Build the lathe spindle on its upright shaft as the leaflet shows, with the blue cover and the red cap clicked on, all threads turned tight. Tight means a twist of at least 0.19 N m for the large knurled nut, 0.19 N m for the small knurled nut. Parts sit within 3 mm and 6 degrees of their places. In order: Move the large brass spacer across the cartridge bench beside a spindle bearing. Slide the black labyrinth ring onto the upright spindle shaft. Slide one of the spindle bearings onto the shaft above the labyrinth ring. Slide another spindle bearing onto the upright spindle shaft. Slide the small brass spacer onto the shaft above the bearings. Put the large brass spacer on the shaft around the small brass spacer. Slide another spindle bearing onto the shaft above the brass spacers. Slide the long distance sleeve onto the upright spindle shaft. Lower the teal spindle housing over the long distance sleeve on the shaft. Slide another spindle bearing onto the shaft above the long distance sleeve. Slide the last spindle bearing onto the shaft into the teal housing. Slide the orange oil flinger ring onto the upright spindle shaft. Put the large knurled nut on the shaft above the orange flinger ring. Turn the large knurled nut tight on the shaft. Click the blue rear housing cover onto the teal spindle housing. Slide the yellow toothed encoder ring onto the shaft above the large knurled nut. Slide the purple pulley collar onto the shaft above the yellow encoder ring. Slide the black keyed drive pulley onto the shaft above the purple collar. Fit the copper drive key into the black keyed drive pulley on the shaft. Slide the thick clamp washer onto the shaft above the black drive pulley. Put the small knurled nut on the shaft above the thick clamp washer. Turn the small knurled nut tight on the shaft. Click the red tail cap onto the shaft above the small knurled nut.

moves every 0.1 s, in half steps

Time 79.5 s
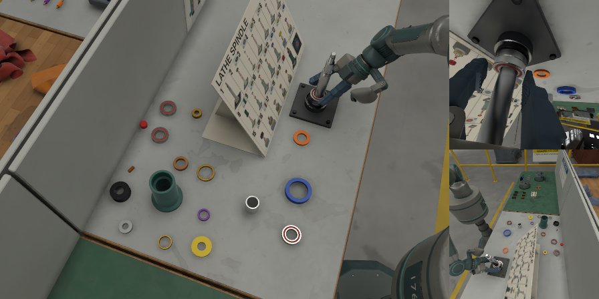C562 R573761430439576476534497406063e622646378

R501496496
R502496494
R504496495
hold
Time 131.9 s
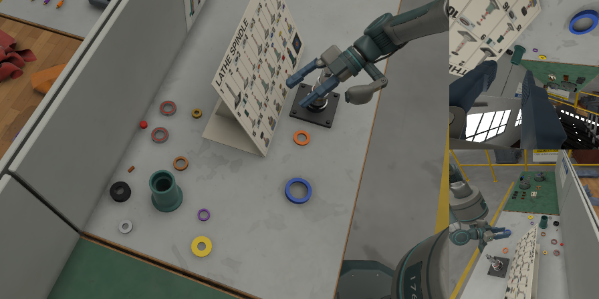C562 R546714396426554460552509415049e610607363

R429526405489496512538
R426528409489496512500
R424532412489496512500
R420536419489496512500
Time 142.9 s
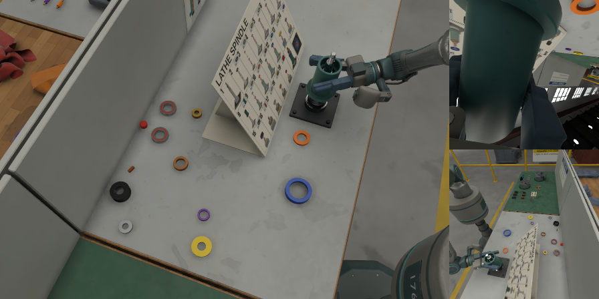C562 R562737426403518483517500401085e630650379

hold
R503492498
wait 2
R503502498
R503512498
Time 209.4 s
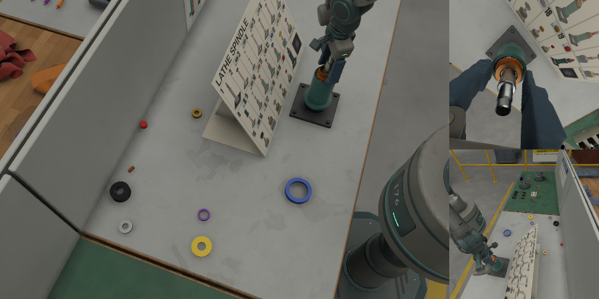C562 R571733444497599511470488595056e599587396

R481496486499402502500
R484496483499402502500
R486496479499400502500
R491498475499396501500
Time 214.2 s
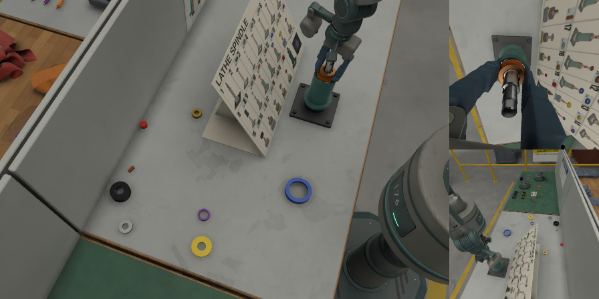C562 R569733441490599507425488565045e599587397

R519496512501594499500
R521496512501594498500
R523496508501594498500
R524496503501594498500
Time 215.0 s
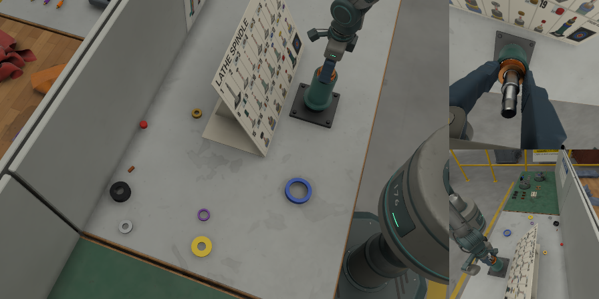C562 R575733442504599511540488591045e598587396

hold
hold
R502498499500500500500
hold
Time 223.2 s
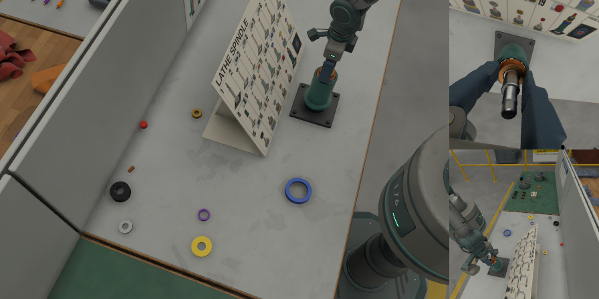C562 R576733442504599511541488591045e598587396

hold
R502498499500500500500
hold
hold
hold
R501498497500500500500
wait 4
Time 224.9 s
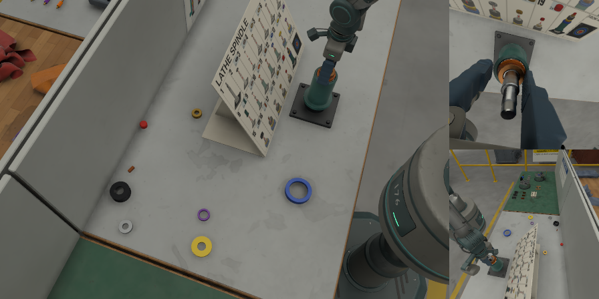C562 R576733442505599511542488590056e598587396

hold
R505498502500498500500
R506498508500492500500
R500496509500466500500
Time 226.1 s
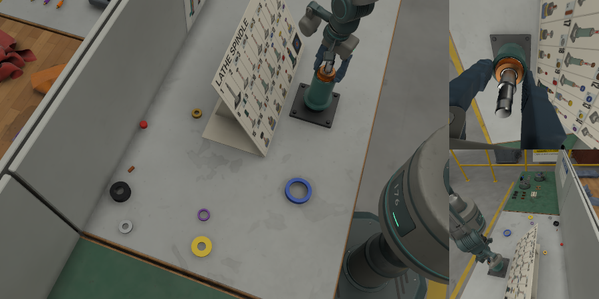C562 R567733441490599506416488552056e599587397

R493496475498394501500
R497496472498392501500
R502498470499390502500
R508498471498388502500
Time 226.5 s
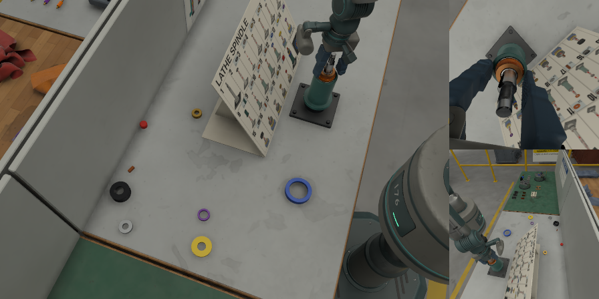C562 R567733435488599497404488475056e599588397

R514498474500390500500
R517498476500390500500
R522498479499390502500
R525496485499390501500
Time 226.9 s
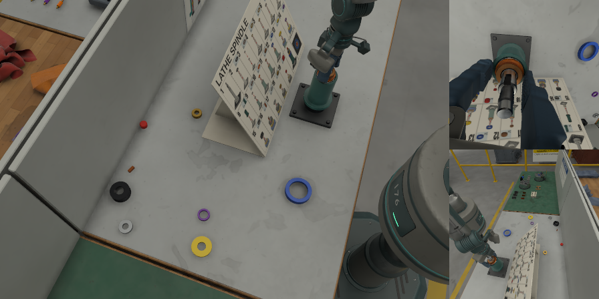C562 R570733431494599489454488412056e599588397

R528496491500390500500
R528498495499390498500
R529498501500390498500
R528498505500392500500
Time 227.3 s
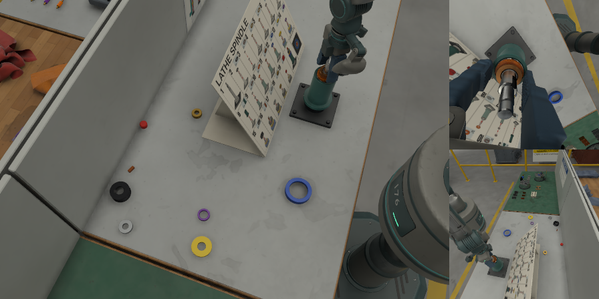C562 R576733431505599489535488407056e598588397

R524496510500392500500
R522496515500390500500
R517498520500390500500
R514498522500394500500
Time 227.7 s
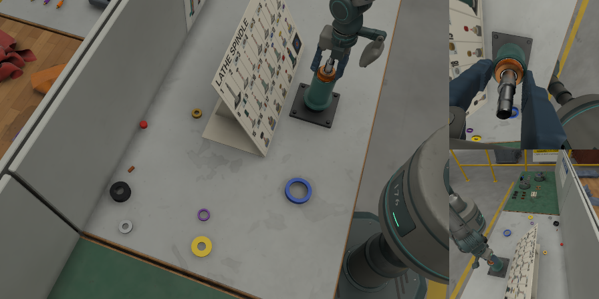C562 R580733434511599495588488454056e598588397

R509498520500406500500
R503496516500424500500
R497496507500458500500
R494498500502488500481
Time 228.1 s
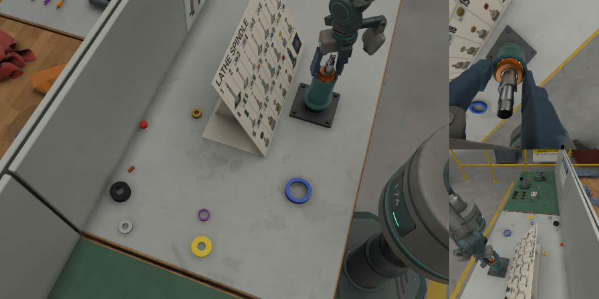C562 R580733438512599501599488507056e598588397

hold
R500498498500502500500
hold
hold
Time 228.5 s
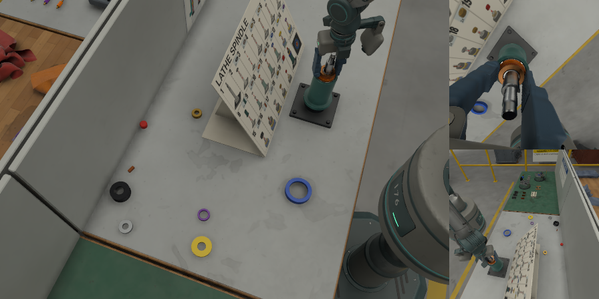C562 R579733438512599501599488507045e597588397

hold
R504496496500512500500
R504496488500544500500
R502496482500576500500
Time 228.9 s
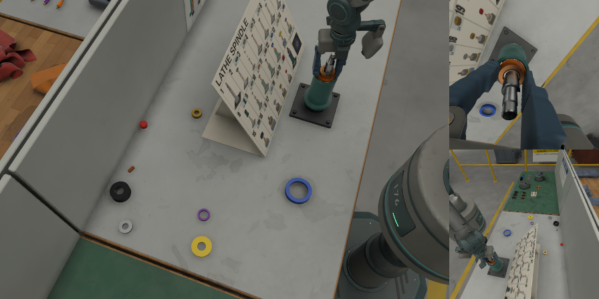C562 R579733437512599499599488493045e597588397

R498496478500598500500
R494496477500610500500
R488496479500614500500
R484496482500616500500
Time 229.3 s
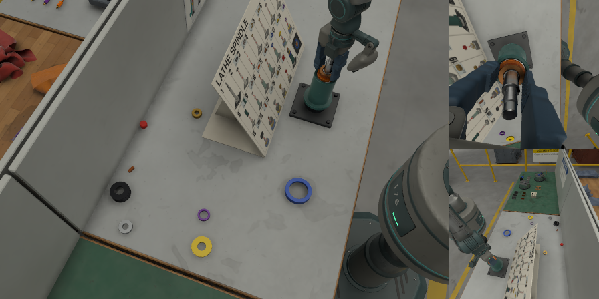C562 R577733432507599490556488418045e598588397

R482496488500616500500
R479496492500614500500
R478496498500614500500
R478496503500614500500
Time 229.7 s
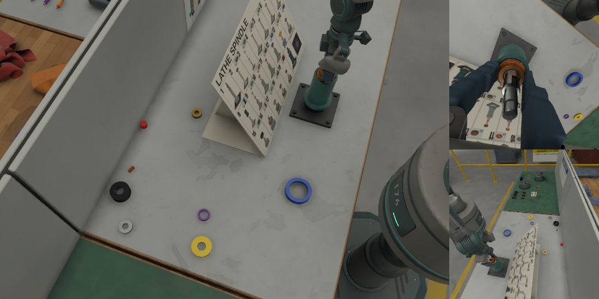C562 R573734431499599488484488402045e599588398

R481496508500612500500
R482496514500612500500
R485498518502614499500
R489498520503614500500
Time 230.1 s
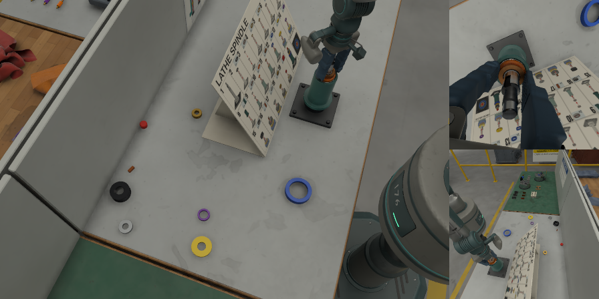C562 R568734434490599493410488457045e599588398

R494498522503612499500
R499498523503610499500
R506498523502608498500
R508498521504604498500
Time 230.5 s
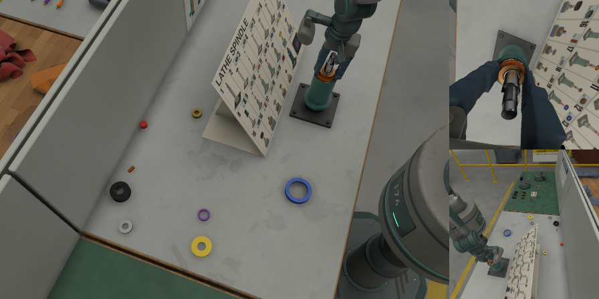C562 R568734439488599503408488538045e600588398

R512498519503598497500
R516498516502592499500
R516496513502580499500
R515496510501568498500
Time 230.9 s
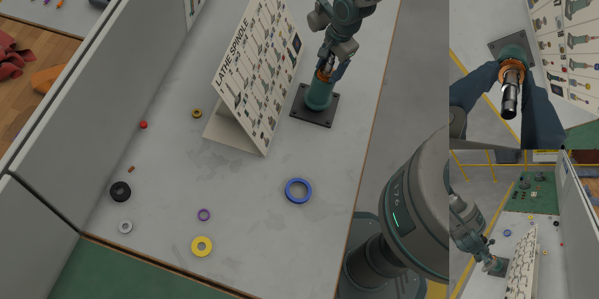C562 R570734442493599510450488586045e599587397

R513496506501554498500
R510496503500540500500
R504496501500522500500
hold
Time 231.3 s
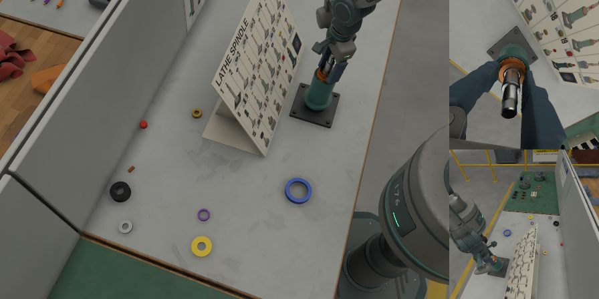C562 R572734443496599511471489595044e599587397

hold
R501498498500500500500
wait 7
R502498499500500500510
hold
hold
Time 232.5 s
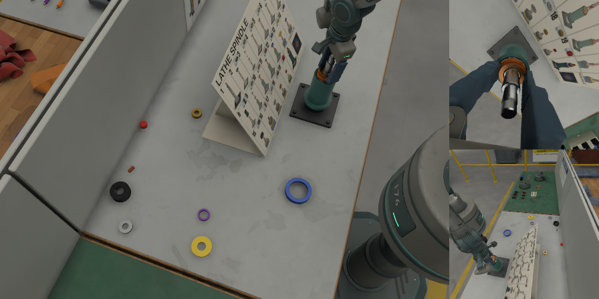C562 R572734443496599511471489595049e599587397

hold
hold
R501496498
R499496504502500501500
hold
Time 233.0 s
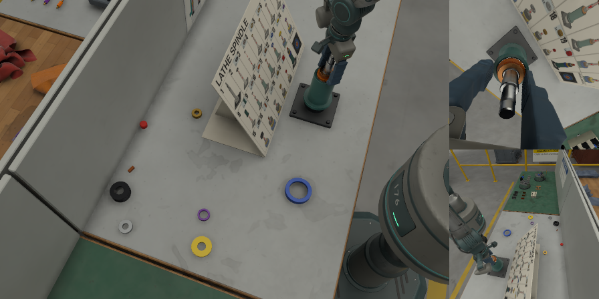C562 R572734443496599511472488595054e599587397

hold
R502494499
R503474497
R502452494
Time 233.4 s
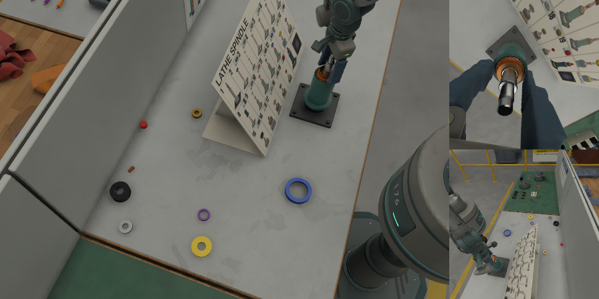C562 R572732444496599511472488595054e599586396

R497442495497490495500
R491446495492478490500
R482466497486464483500
R477484498484456479500
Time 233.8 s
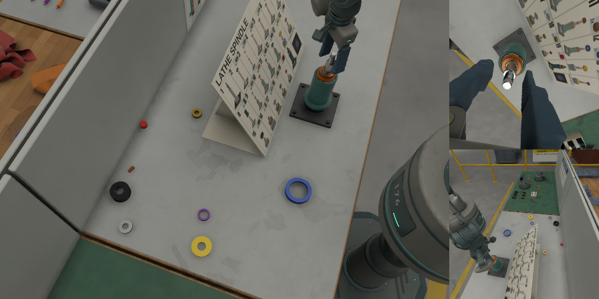C562 R569721443502600506456495590054e600582391

R480496495482452478500
R484496492480452479500
R487496488480452480500
R488498483480452481500
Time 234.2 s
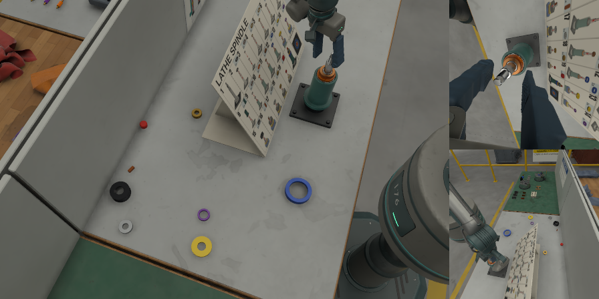C562 R565721442518598495428517567054e592589394

R490498479479452478500
R493498478478452479500
R495498473478452480500
R499498470477454479500
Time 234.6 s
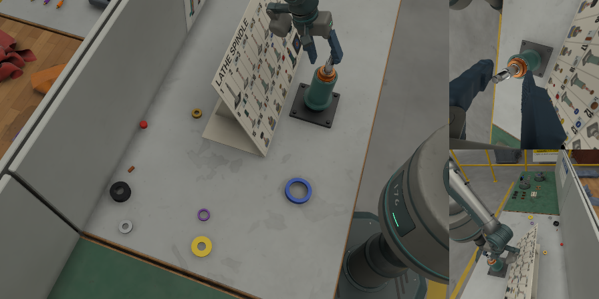C562 R563721438534593490414536538055e584595394

R499496467477454478500
R501496463476454478500
R505498461476454478500
R506498462476456478500
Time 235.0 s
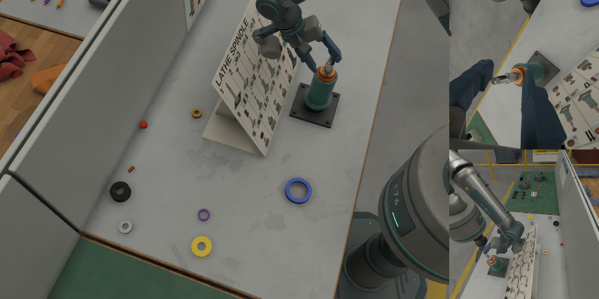C562 R562721431553584489415553499054e576601391

R506498460476456478500
R507498461476456477500
R509498461473456476500
R509500463472456477500
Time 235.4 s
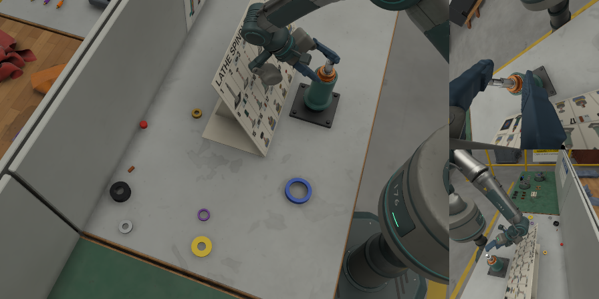C562 R564721422571570497436563457054e568606386

R508500464473456477500
R508500465474458476500
R505500467474458475500
R505502471473458473500
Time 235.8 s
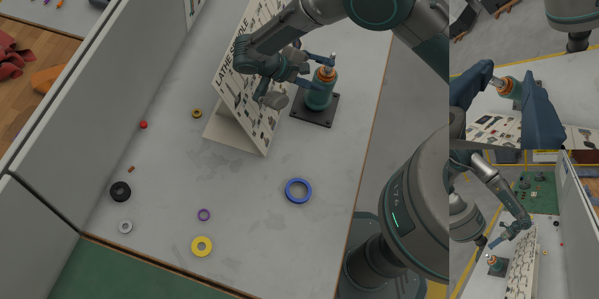C562 R565722416581559507462561430054e561610379

R505502472472460474500
R504504472472460474500
R501504474472460473500
R498504475473460472500
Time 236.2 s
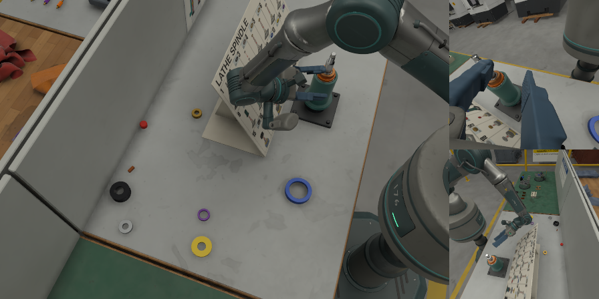C562 R565723409587543525503545411054e554615372

R499504476472460471500
R498506477472462472500
R497506478472462472500
R496506480473462471535
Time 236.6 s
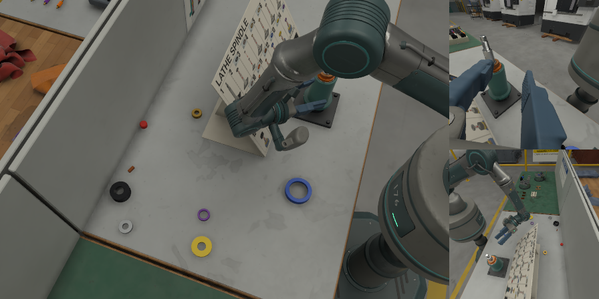C562 R564725405584532543538521410054e548620363

R495508480473462469500
R494510480472462469500
R491508481472462470500
R492508481473462469500
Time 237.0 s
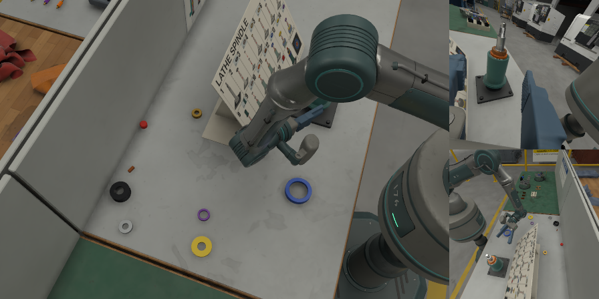C562 R562727401575524561564491424089e545623354

R491510482475462469500
R490510483474462468500
R490510482473462469500
R488512482474464468500
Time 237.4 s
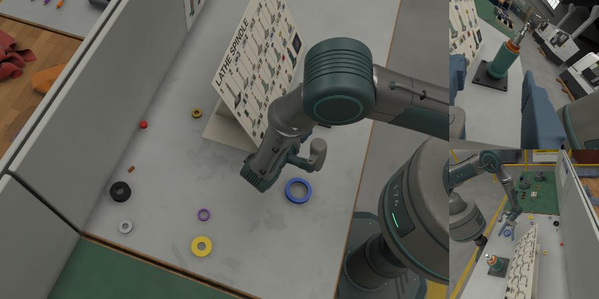C562 R560730397560521577577460450089e542625344

R487512482475464468500
R487514481475464467500
R489514482473464468500
R488514481475462467500
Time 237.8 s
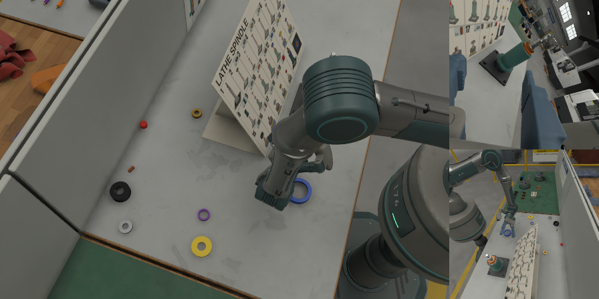C562 R556733393543524587573434482089e542625336

R487514481475462467500
R486516480476464466500
R483516480475464466500
R485516482476464465500
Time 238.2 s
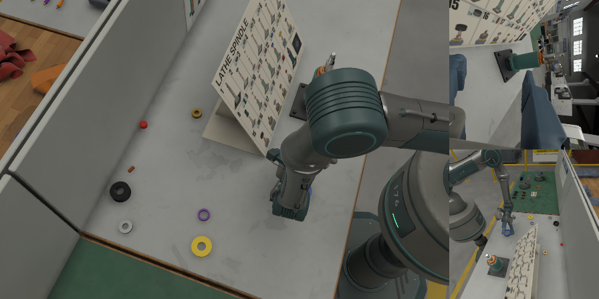C562 R553737389525532591553417514089e542623329

R486516481477462465500
R485516479478462464500
R484516477477464465500
R484518479479464466500
